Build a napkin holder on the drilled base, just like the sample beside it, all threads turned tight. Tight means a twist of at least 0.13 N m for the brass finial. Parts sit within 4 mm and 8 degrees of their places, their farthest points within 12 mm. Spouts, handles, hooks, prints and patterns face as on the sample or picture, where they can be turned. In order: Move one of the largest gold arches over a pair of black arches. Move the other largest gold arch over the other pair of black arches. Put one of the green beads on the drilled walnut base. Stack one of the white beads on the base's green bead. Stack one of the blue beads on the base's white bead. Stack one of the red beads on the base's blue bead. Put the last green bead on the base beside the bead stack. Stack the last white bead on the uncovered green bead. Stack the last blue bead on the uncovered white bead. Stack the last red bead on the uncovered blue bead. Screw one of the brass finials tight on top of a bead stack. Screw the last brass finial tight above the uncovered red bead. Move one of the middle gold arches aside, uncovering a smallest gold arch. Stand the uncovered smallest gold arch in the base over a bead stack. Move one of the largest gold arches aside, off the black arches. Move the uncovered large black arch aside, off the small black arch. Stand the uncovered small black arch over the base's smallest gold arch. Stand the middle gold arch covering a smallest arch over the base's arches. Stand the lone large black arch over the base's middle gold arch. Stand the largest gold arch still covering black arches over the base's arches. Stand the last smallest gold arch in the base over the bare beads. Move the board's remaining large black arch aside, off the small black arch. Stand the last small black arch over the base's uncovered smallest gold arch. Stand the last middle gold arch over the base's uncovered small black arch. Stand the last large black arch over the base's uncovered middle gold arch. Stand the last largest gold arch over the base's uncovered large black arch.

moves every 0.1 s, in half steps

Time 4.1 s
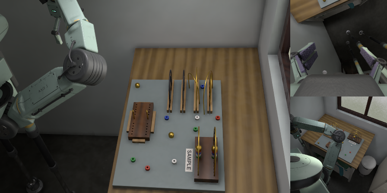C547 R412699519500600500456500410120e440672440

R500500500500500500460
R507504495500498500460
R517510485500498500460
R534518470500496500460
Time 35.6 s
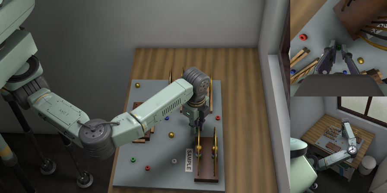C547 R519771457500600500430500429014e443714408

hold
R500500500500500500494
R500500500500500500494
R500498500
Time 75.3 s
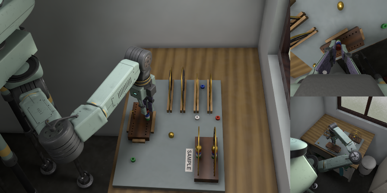C547 R475755469500600500440500420013e423696396

hold
R500502500
hold
R498500500
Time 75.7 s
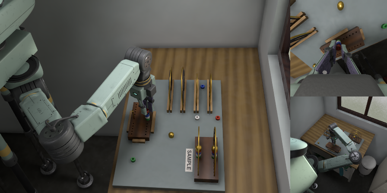C547 R475755469500600500440500420013e423696395

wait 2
R500500498
hold
R502500500
hold
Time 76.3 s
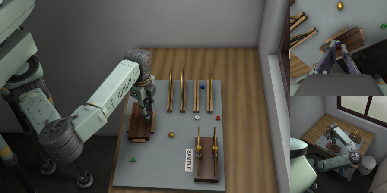C547 R475755469500600500440500420013e423696395

R502502500
R500506500
R498508502
R498510500
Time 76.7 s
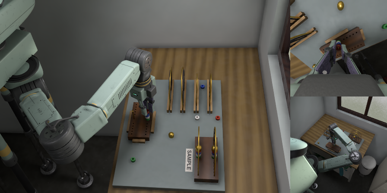C547 R476756469500600500440500420013e423697395

R500508500
R500508500
R500508500
hold
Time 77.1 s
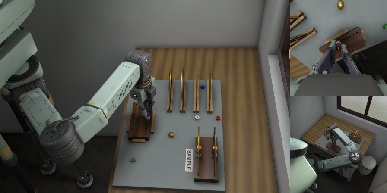C547 R475757469500600500440500420013e423697395

R500500500
hold
hold
hold
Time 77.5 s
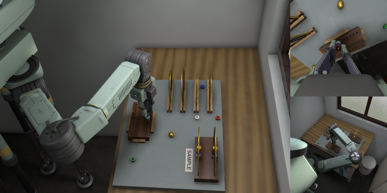C547 R475757469500600500440500420013e423697395

hold
hold
R500502500500500500514
hold
hold
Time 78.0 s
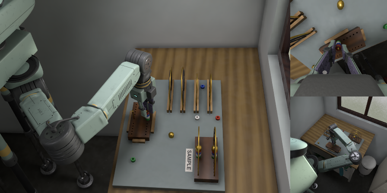C547 R475757469500600500440500420020e423697395

hold
hold
R500490498
R499474496500500500506
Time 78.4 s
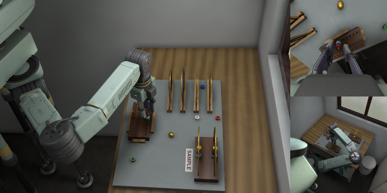C547 R475756469500600500440500420029e423697395

R497460475
R494450448
R484456424
R473472409
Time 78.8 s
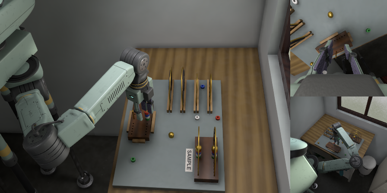C547 R473746457501600500440501420034e414694391

R461494403
R458514402
R460532409
R465546416
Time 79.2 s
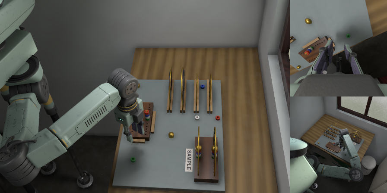C547 R464751436501600501440501420034e394701383

R476556434
R486562457
R496552481
R499536494
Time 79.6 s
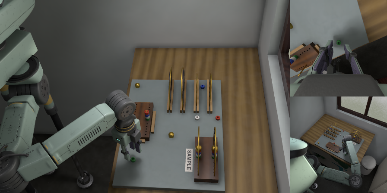C547 R462762428500600500440500420034e385709381

R500518500
R500506502
hold
R500500500
hold
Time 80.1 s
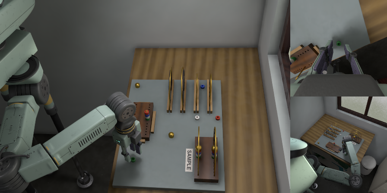C547 R462764428500600500440500420034e385709381

R500510500
R500524500
R500532500
R500532500
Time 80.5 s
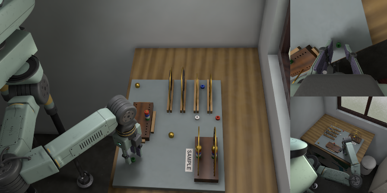C547 R462768428500600500440500420034e385712380

R500524500
hold
hold
R500500500500500500476
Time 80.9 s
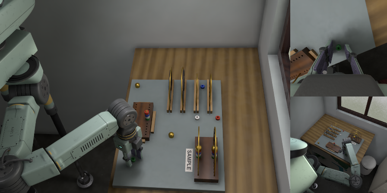C547 R462771428500600500440500420034e385713380

hold
hold
hold
hold
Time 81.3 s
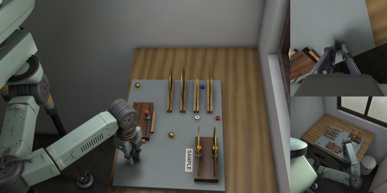C547 R462771428500600500440500420015e385713380

hold
hold
R500500500500500500494
hold
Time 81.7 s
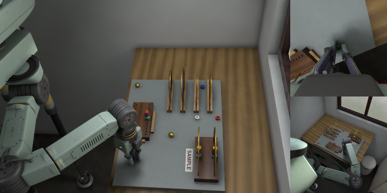C547 R462771428500600500440500420014e385713380

R500492502
R499478504
R501462516
R505450540
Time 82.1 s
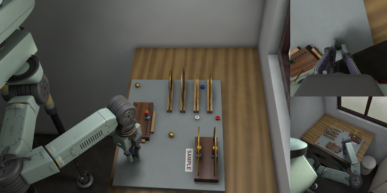C547 R462767430500600500440500420014e385711381

R507442560
R507440571
R505444578
R504452588
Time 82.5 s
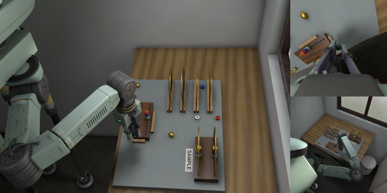C547 R463755442500600500440500420014e397702384

R502466594
R502480596
R502492584
R501500569
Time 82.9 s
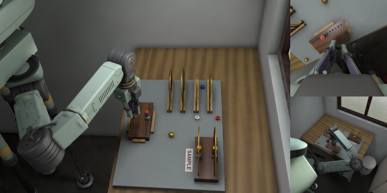C547 R463749464500600499440500420014e412695390

R500508545
R499514518
R499512504
R500506498
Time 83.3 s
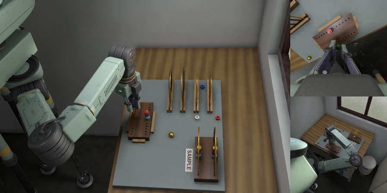C547 R463751470500600500440500420014e417695393

hold
hold
hold
R500500502
R497502504
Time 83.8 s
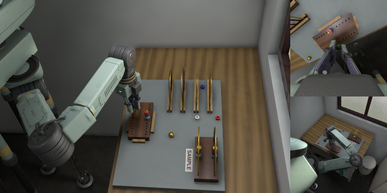C547 R463751470500600500440500420014e417695392

R495504503
R495504503
R498506502
R500508502
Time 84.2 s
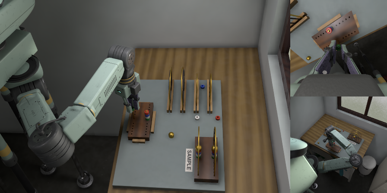C547 R462752471500600500440500420014e417695392

R500508500
R500508500
R500508500
R500508500
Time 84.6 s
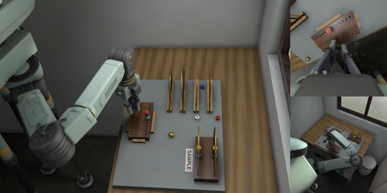C547 R462754471500600500440500420014e417696392

R500508500
R500508500
R500508500
R500500500
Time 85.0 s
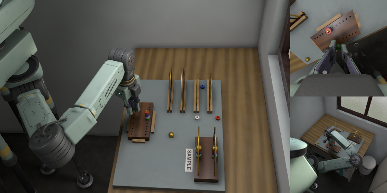C547 R462755471500600500440500420014e417696392

hold
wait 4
R500500500
R502502500
hold
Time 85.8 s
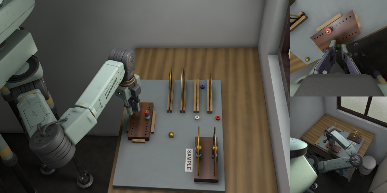C547 R462755471500600500440500420014e418696392

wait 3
R498500500
hold
R498500500
hold
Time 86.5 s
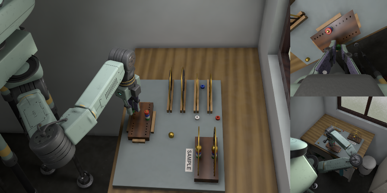C547 R462755471500600500440500420014e417696392

R500500498
hold
hold
R502500500
hold
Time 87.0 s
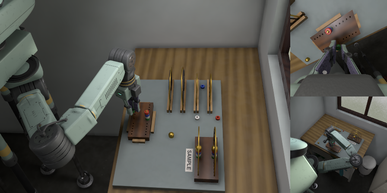C547 R462755471500600500440500420014e417696392

R500502502
R498504502
hold
hold
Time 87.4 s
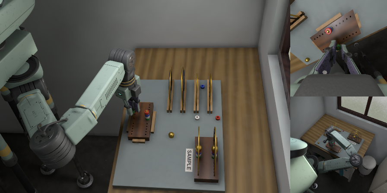C547 R462756471500600500440500420014e418697392

R500514500
R500528500
R500534500
R500534500
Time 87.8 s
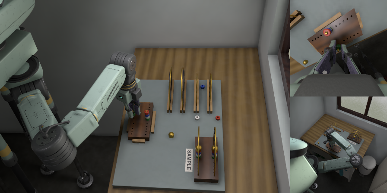C547 R462760471500600500440500420014e418699392

R500530500
R500524500500500500514
R500512500
R500504500
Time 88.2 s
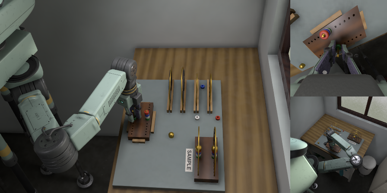C547 R462766471500600500440500420019e419701392

hold
hold
hold
R500496500
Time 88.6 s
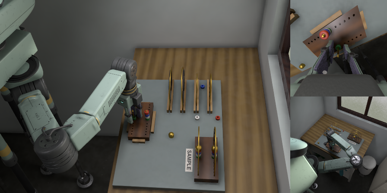C547 R462766471500600500440500420028e419701392

R500484500
R500468500
R500450500
R504438499500502500506
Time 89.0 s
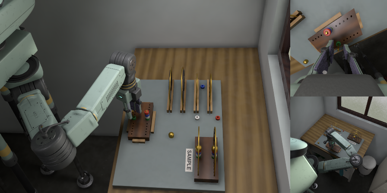C547 R462757471500600500440500420028e418698392

R527436497500508500500
R554438496500518502500
R576448496500532502500
R593458495500542500500
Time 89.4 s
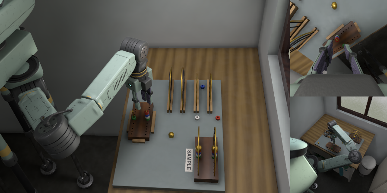C547 R475745470499600500427500432034e422691396

R598476496500546500500
R604490498500548498500
R604502499498548498500
R604512499498548498500
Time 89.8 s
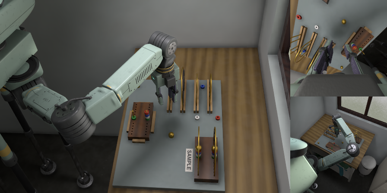C547 R495742470499600500409499458034e432688405

R602524499498546498500
R598534498500546498500
R589550501500548498500
R575562500498544498500
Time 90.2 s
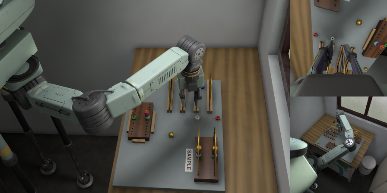C547 R518751470499600501400499496034e444692415

R553568500498536498500
R526566501498526498500
R510550500
R502530498500504498500
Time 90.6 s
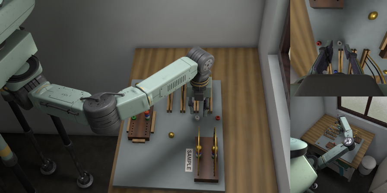C547 R524763470499600500401499512034e449698419

R500514500
hold
hold
hold
R496514501
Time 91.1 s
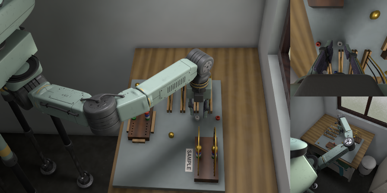C547 R524764470500600500401500512034e449699418

R491530502
R494536501
R498530500
R498520500
